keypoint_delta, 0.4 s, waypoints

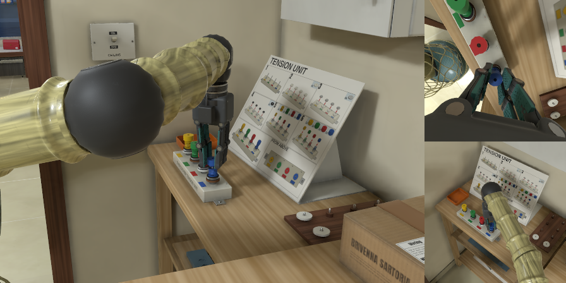R 4 388 1011, 1 100 1, 93 0 -36, 23. Camera 443, 0 33 94, 100 0 0

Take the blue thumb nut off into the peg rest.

R502484500520500491478501506
